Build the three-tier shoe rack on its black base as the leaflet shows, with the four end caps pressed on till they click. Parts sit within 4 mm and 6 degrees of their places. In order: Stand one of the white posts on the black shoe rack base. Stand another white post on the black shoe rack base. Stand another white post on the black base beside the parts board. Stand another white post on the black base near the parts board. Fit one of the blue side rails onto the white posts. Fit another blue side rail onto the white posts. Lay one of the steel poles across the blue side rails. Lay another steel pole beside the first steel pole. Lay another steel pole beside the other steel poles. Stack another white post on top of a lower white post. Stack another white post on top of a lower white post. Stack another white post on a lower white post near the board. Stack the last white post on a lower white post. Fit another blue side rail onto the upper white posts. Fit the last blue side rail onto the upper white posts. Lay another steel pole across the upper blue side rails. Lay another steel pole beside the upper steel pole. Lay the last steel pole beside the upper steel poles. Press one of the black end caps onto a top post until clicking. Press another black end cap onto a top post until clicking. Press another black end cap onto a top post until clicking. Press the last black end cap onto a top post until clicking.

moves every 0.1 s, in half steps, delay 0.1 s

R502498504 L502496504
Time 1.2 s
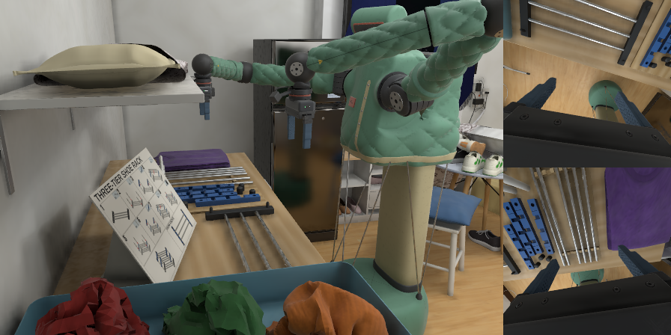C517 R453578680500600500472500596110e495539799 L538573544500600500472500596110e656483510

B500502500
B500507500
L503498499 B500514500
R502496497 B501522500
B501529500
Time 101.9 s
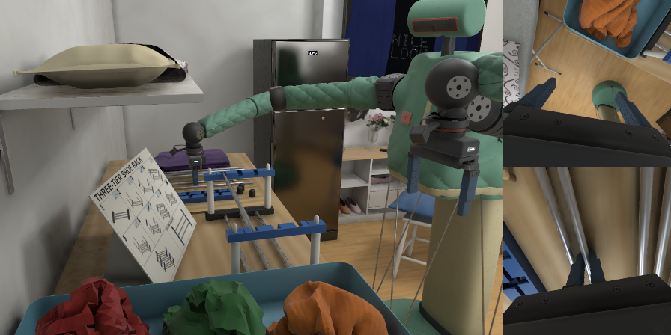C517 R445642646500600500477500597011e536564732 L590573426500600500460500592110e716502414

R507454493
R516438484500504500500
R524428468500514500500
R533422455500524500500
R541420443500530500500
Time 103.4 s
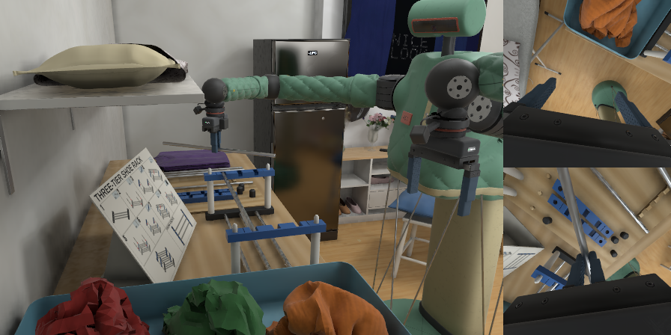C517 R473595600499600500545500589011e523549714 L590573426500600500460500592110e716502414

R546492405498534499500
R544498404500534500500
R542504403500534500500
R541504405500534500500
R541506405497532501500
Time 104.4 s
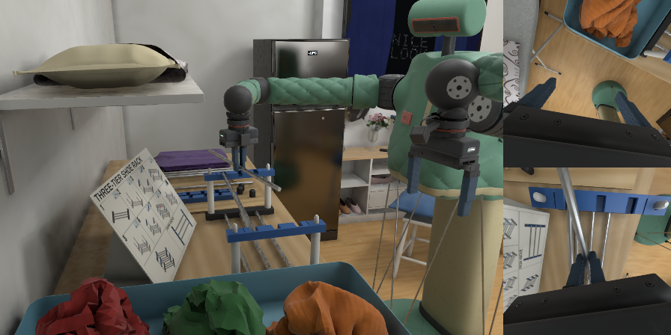C517 R496597546500600501590500544011e509549669 L590573426500600500460500592110e716502414

R540508406498530499500
R537510418498524499500
R531510434499514502500
R522506454499506502500
R513502475
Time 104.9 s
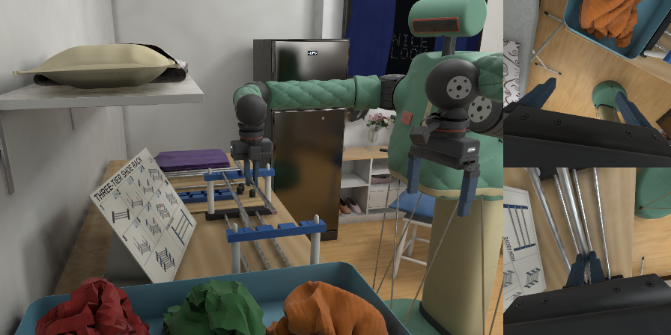C517 R504600525500600501597500524011e508551651 L590573426500600500460500592110e716502414

R507500490
hold
hold
hold
hold
hold
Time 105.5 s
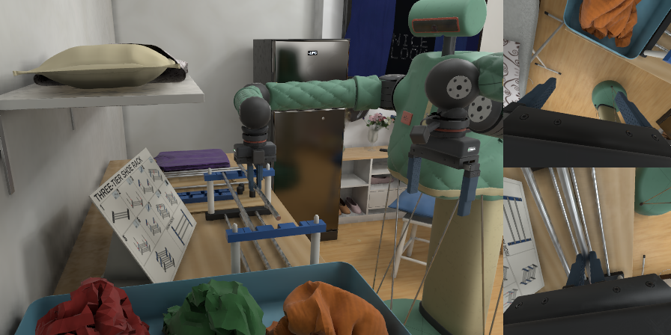C517 R505601521500600500597500523011e508551647 L590573426500600500460500592110e716502414

hold
R502496504
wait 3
R503504499496500499500
R502512497491500499500
R501518498492500497500
R501520503
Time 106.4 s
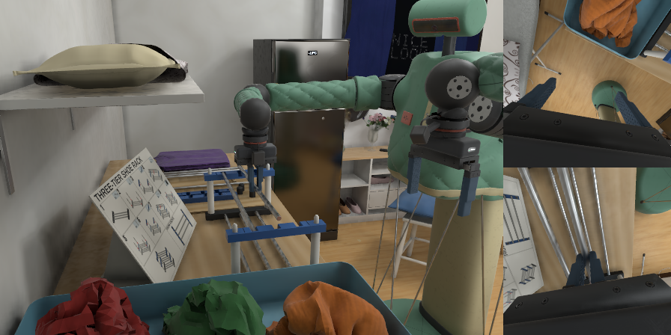C517 R506602520500600497597500523011e508553649 L590573426500600500460500592110e716502414

R500516507
R499510512
R499506512503500502500
R501504506505500503500
R503504499
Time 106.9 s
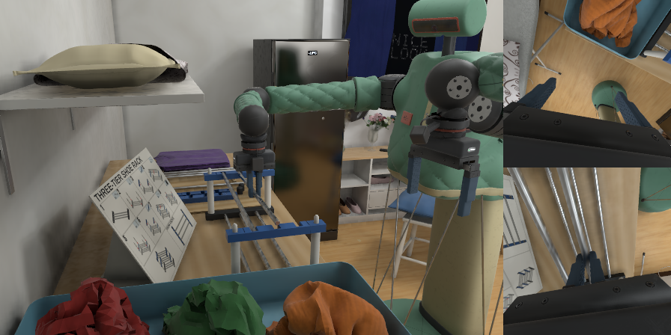C517 R505607522500600497597500523011e508555650 L590573426500600500460500592110e716502414

R504504498503500499500
R503506499
R501504503
R501502503
hold
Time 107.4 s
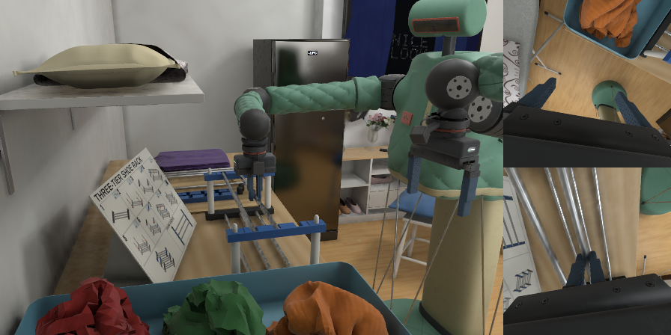C517 R505609521500600500597500523011e508556648 L590573426500600500460500592110e716502414

hold
hold
R502498504497500501510
hold
hold
R502496501500500500500
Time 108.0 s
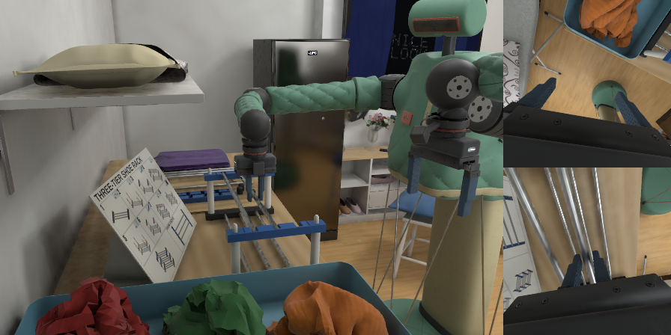C517 R505609521500600499597500523021e508556649 L590573426500600500460500592110e716502414

hold
hold
hold
R501486503
R499472504
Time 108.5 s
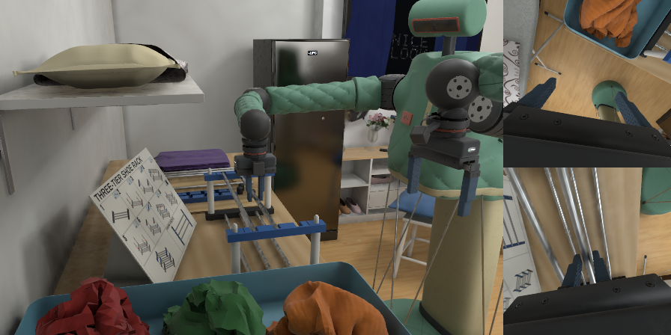C517 R505609521500600499597500523021e508556648 L590573426500600500460500592110e716502414

R495462514
R491456528500496500500
R481458550500488500500
R471464570500480500509
R463476586500472500500
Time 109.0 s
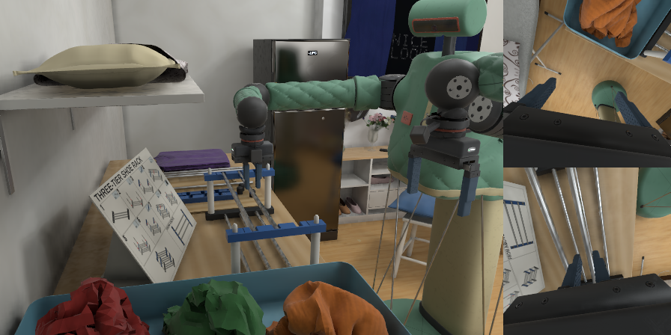C517 R502600529500600499596500529021e508551658 L590573426500600500460500592110e716502414

R458488593500466500500
R455494598500464500500
R456498596500464500500e511498573
R457500599502462501500
R457498599502462501500
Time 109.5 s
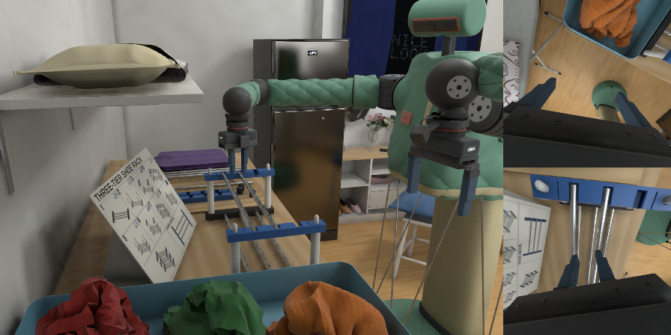C517 R492598551500600499584500555030e510550677 L590573426500600500460500592110e716501414

R455500598500462500500
R455498598500462500500
R457504594500464500500
R454510595502464501500
R457520592502464501500
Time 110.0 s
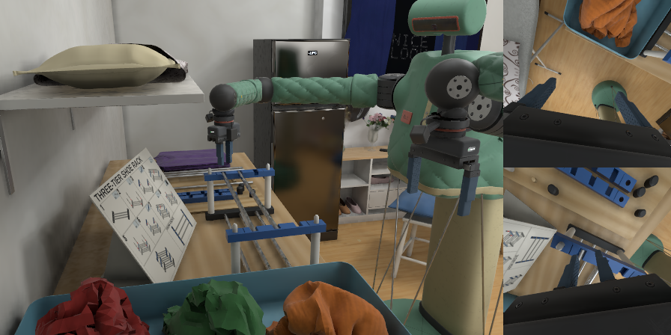C517 R479598577500600499559501581030e517551699 L590573426500600500460500592110e716501413

R458528590500462500500
R457536587500462500500e522514546
R456542589500462500500e521512541
R457544587500462500500
R458542585500462500500
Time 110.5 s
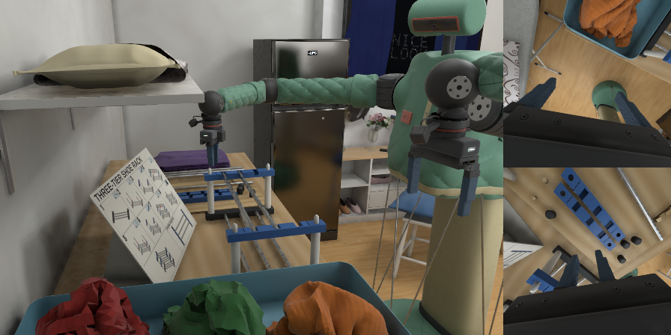C517 R466608604501600499524500597030e526554718 L590572426500600500460500592110e716501413

R460544584502464501500
R457546584502464501500
R457546584499462502500
R458546583499464502500
R463542579502472501500
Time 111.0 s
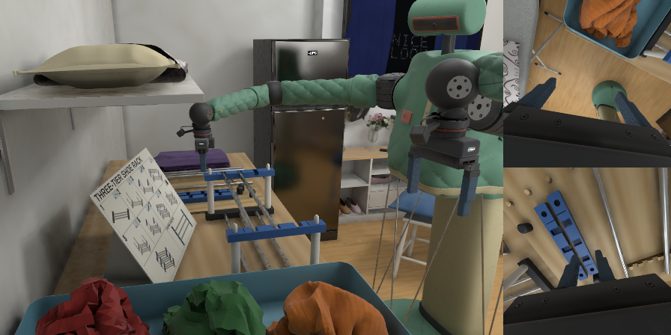C517 R456620624500600500492500600030e531558726 L590573426500600500460500592110e716501413

R468534565502482501500
R478524546500492500500
R489512526
R495504514
R498500506
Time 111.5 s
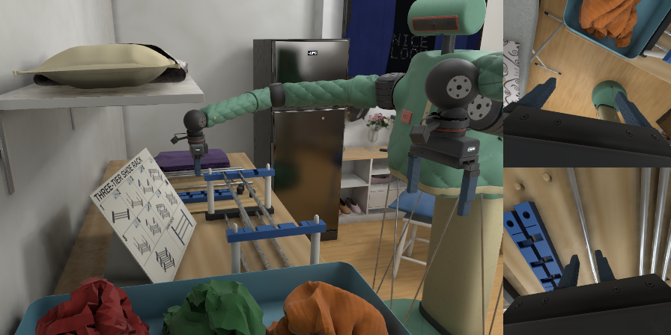C517 R448629639501600500477500597030e535561731 L590573426500600500460500592110e716501413

hold
hold
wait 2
R502506501e492500490
R503518499
R503532499
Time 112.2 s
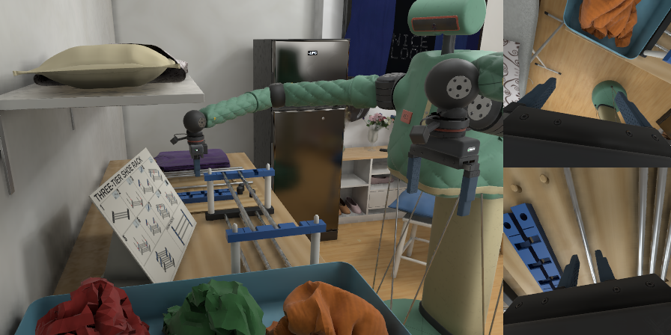C517 R448630639500600500478500597030e534561731 L590573426500600500460500592110e716502413

R504542501499500502500
R503542502
R501534503
R502526501
R502520501
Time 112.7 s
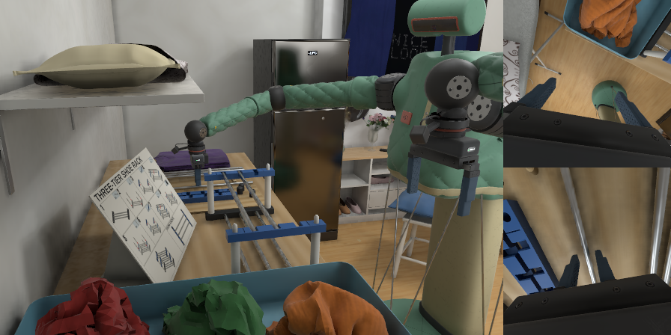C517 R448641639500600500478500597030e534565730 L590573426500600500460500592110e716502413

R502510501
hold
hold
R501498503500500500470
hold
hold
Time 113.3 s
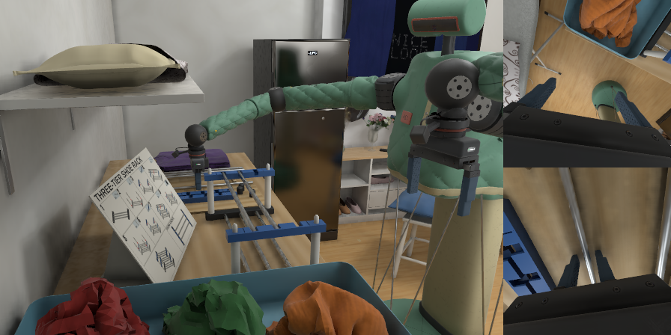C517 R448643639500600500478500597025e534565730 L590573426500600500460500592110e716502413

hold
hold
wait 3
R502486501
R502474501
R504460501
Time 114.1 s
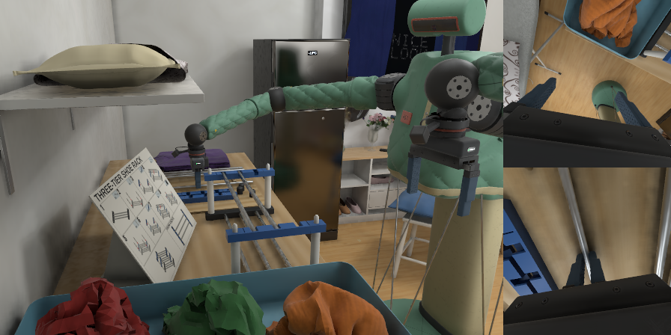C517 R448642639500600500478500597011e534565730 L590573426500600500460500592110e716502413

R509450497500502500500
R520434485500510500500
R532426471500518500500
R541420458500526500500e491474492
R549418449500532500500e487470487
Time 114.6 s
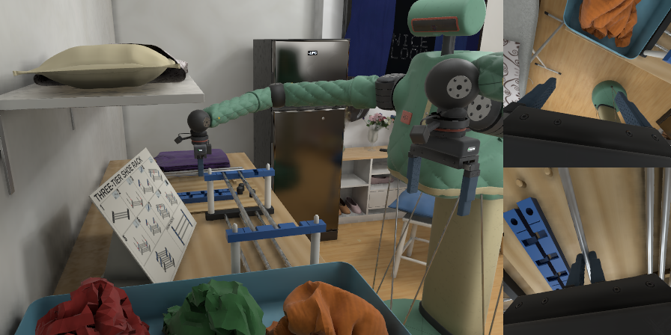C517 R453626634499600500487500599011e535560731 L590573426500600500460500592110e716502413

R554420442498534499500
R554426442498534499500
R557428442501534498500
R559430439501534498500
R559432436498534499500
